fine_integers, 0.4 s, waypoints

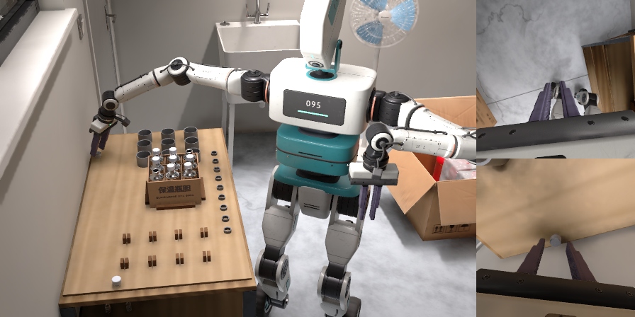R 132 -897 50, 0 -38 -93, 100 1 0, 48. L 363 239 207, 0 0 -100, 36 -93 0, 20. Base. Camera 1655 373 1145, -79 -33 -51, -39 92 0
13225,-89732,5040,20043,20159,-3914,4843,36294,23866,20666,30881,5697,-2,1976,0,0,0

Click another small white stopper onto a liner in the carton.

13151,-89726,3281,20047,20155,-3909,4843,36286,23864,20625,30882,5696,-10,1976,-1,-2,2
